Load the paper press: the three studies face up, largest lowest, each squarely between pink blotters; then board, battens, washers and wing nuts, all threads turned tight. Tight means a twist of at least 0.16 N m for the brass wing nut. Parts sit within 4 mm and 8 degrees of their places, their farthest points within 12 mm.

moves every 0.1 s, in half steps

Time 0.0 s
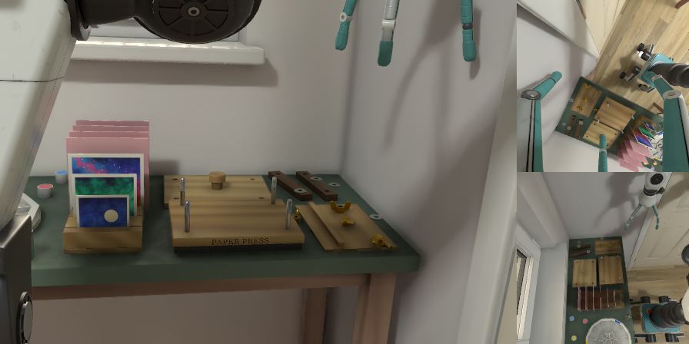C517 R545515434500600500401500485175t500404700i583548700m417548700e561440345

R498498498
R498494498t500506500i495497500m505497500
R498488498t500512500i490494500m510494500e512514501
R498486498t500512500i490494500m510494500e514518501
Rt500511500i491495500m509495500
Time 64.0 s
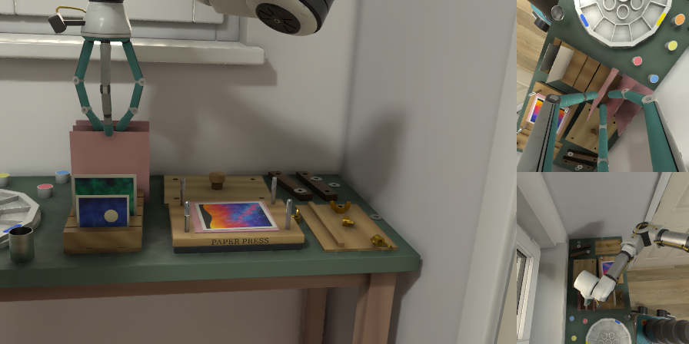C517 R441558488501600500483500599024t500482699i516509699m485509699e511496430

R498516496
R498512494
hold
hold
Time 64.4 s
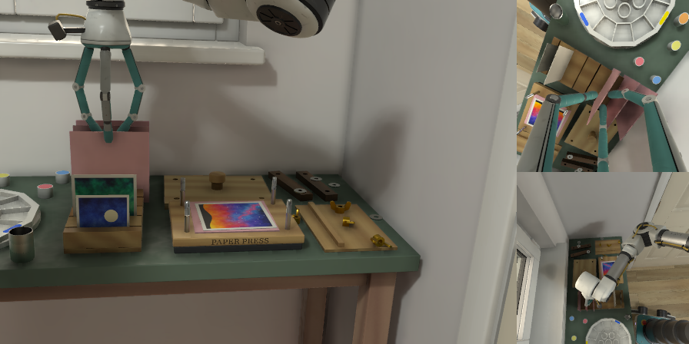C517 R441560487501600500483500598024t500482699i516509699m485509699e511497429

hold
Rt500505500i496498500m504497500
hold
Rt500505500i496498500
Rt500505500i496497500m504498500
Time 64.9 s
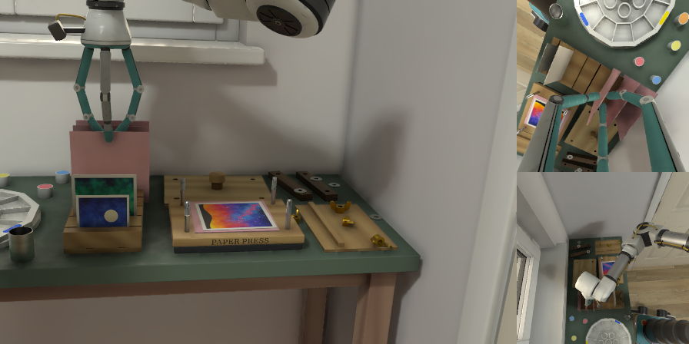C517 R441560487501600500483500598015t500487699i512507699m488507699e511497429

Rt500505500i496497500m504498500
Rt500505500i496497500m504498500
Rt500505500i496498500m504498500
Rt500501500i495498500m504497500
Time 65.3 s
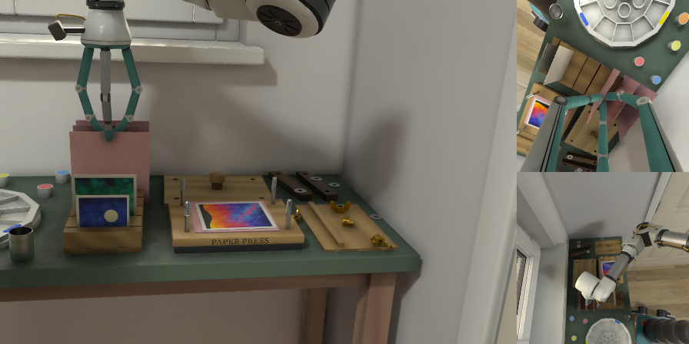C517 R441560487501600500483500598005t500492700i508505700m492505700e511497429

Rt500499500i495497500m504497500
Ri495496500m505497500
Rt500506498i496497498m504497498
Rt500510497i492495496m508495496
hold
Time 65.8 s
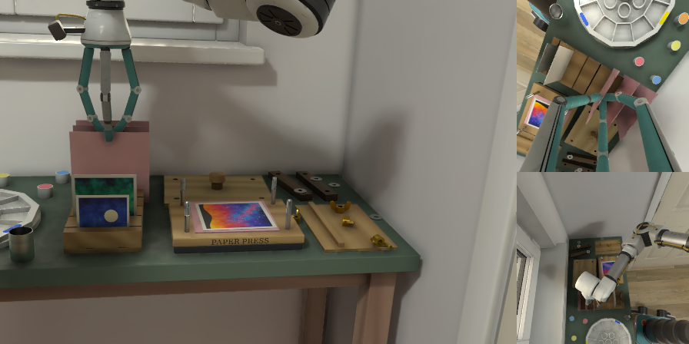C517 R441560487501600500483500598001t500491700i505503700m495503700e511497429

Rt500509497i492495496m508495496
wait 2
R498488500
R498476500
R498456500
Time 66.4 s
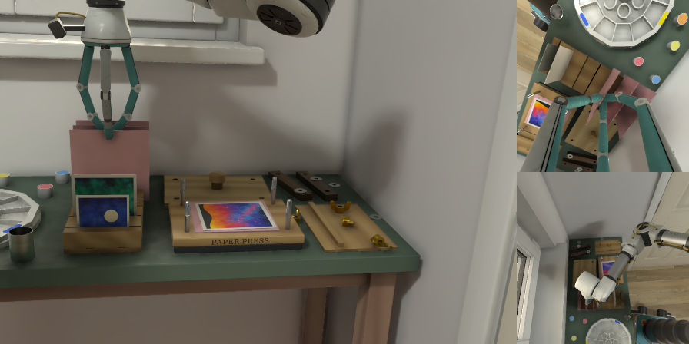C517 R441559487500600500483500598000t500493699i505504700m495504699e511496429

R504440498
R530430502504498498500
R564430507509496493500e562440497
R597436511513494489500e582428482
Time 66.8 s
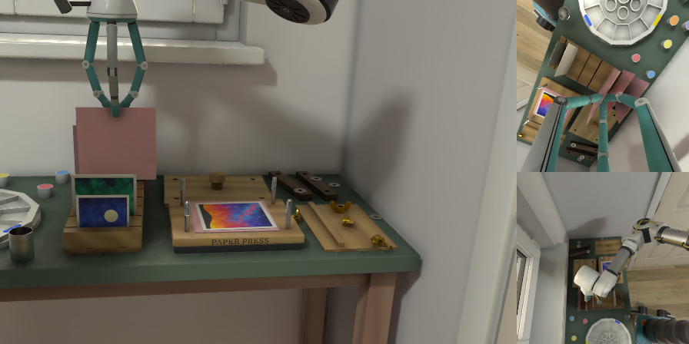C517 R446549488502600502482498598000t500493699i505504700m495504699e515492430

R617442513517492485500e587430468
R626448507520486479500e582442452
R625456497522480472500
R612470480525468458500
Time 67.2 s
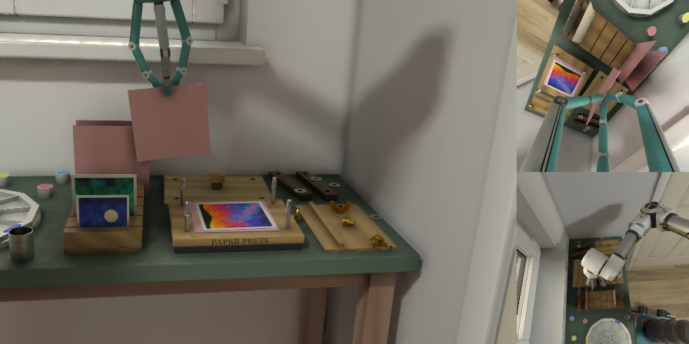C517 R468540491512598514474489596000t500493699i505504700m495504699e529481424

R597486463528458446500
R580498450528450440500
R566504445529448438500
R557510440527446436500
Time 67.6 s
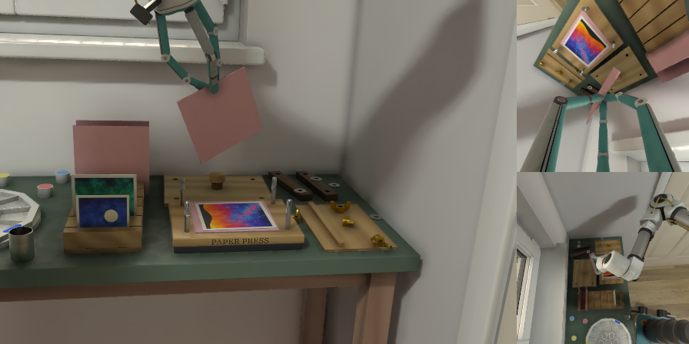C517 R485538486535586537445487583000t500493699i505504700m495504699e538478414

R551516438523444433500
R543520435519442433500
R535522434515438431500
R525528432509436428500
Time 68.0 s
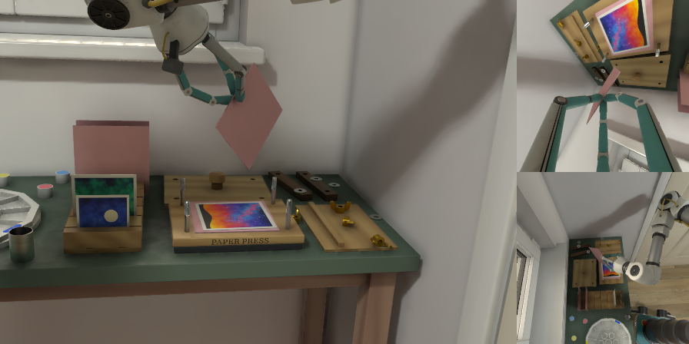C517 R495540477548563561419506558000t500493699i505504700m495504699e543479402

R517532431505432426500
R509534430501432426500
R507536430500430424500
R505536434497430426500
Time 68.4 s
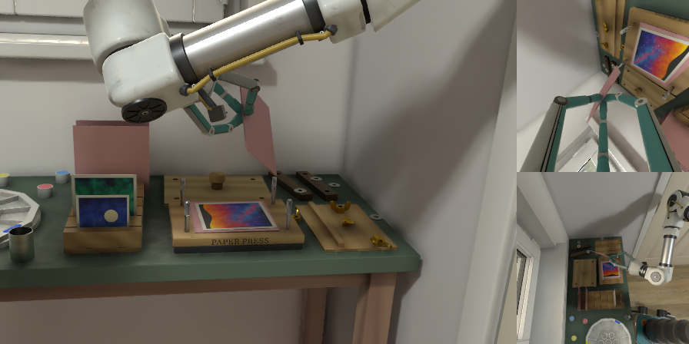C517 R497545466542542580413544523000t500493699i504504699m495504699e546478393

R507538438495430425500
R508538448493428425500
R509540455491428427500e528450448
R511540463491428429500e528444442
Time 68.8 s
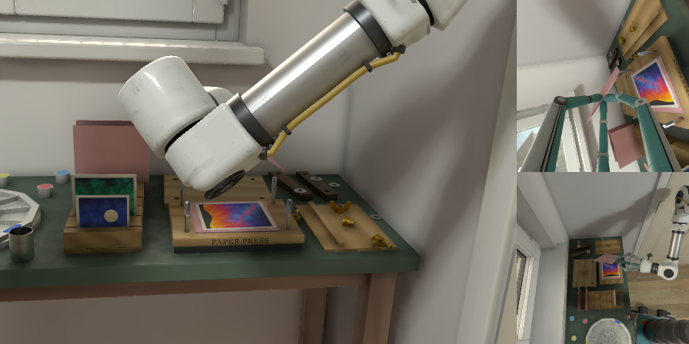C517 R497550459524531592434575492000t500493699i504504699m495504699e550472385

R512540467489428429500e526438448
R512536473489428431500
R512534477489432435500
R509526481490446447500
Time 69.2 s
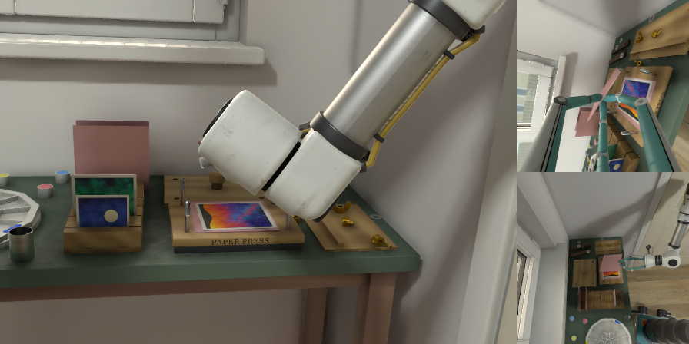C517 R498558453493533594485593467000t500493699i504504699m495504699e554462377

R507518486493462463500
R501508492495478480500
hold
hold
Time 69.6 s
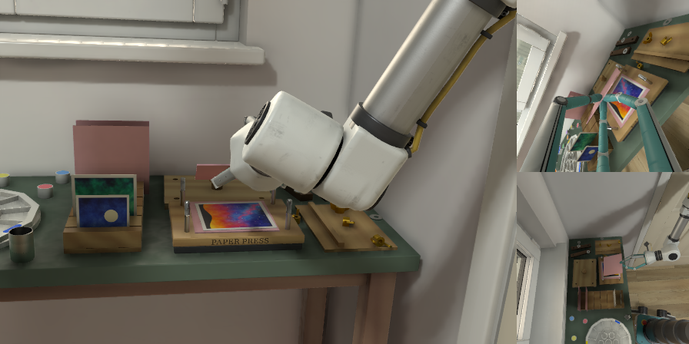C517 R498561451483538591507593463000t500493699i504504699m495504699e555457374

hold
hold
R498498500
hold
R498504502502500500500
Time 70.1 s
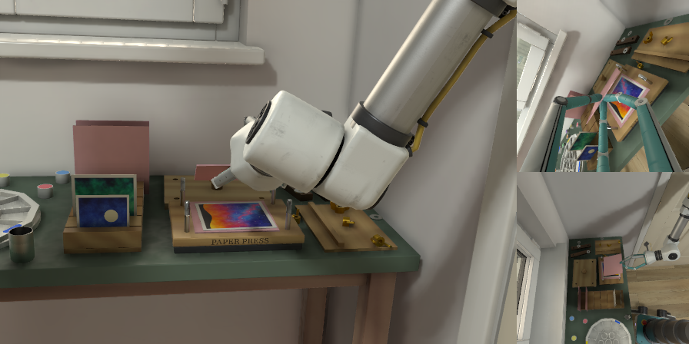C517 R498561451483538591507592463000t500493699i504504699m495504699e555457374

R496510506502498500500
R495524516502496500500
R494536522500494500500
R496544524500494500500
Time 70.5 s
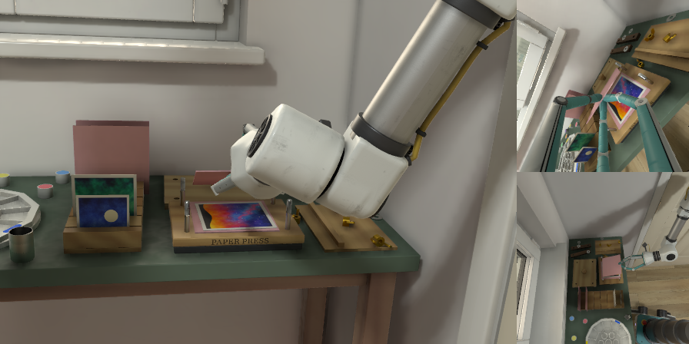C517 R498565454481537591507593464000t500493699i504504699m495504699e555461377

R497544520
R497540508
R498534496500498500500
R499530488
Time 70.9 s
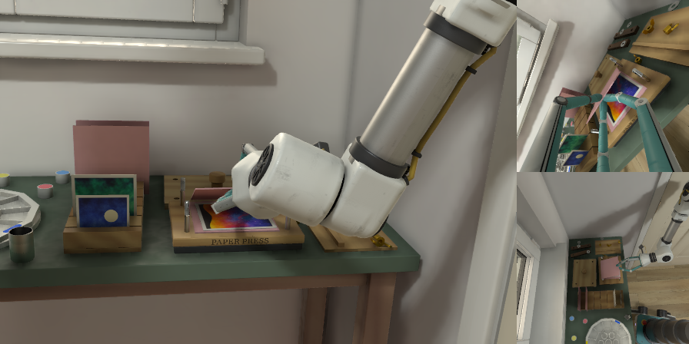C517 R497572456479537591508593464000t500493699i504504699m495504699e553466381

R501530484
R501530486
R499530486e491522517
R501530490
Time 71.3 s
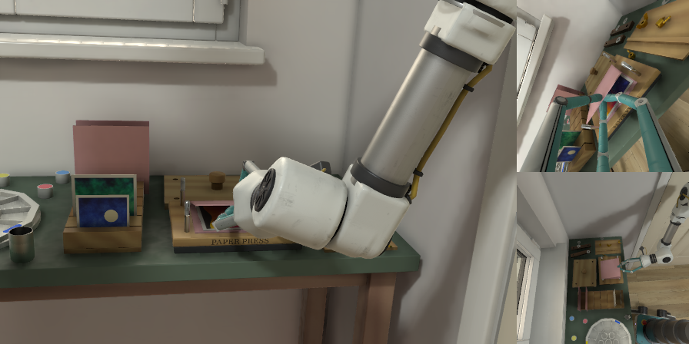C517 R498577454478537590508593464000t500493699i504504699m495504699e551470383

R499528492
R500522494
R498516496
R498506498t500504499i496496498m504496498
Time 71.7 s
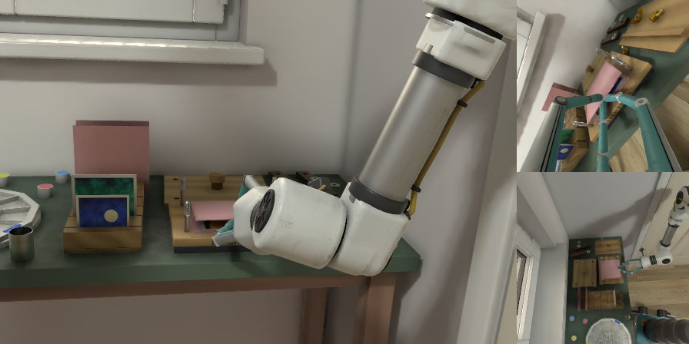C517 R498582453478537590508593464000t500493699i504504699m495504699e550474385

Rt500499499i502500499m498500499
Rt500495500i506502500m494502500
Rt500495500i506502500m494502500
Rt500495501i506502501m494502501
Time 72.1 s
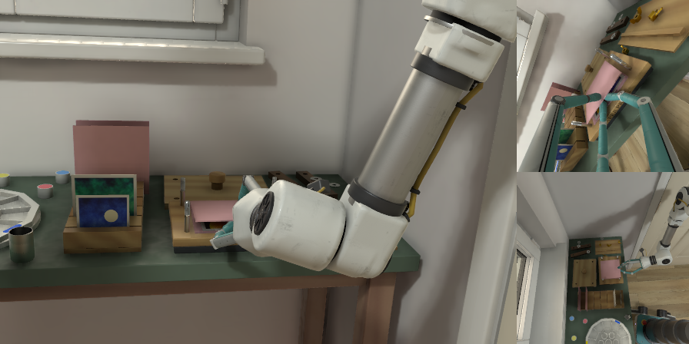C517 R498583453479537590508593464009t500489699i509506699m491506699e550474385

Rt500498500i502501500m498501500
hold
R498496500t500501500
hold
R498494500498500498500
R498492500488500495500
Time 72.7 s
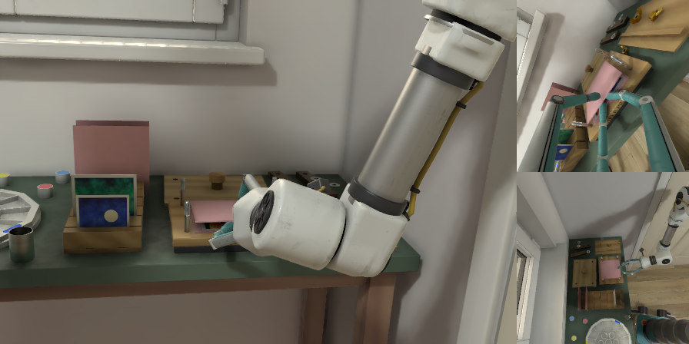C517 R498583453479537590508593464013t500487700i511507699m489507699e550474385

R498490502476500494500
R498490502467500492500
R496490502463500491500
R496490502463500491500
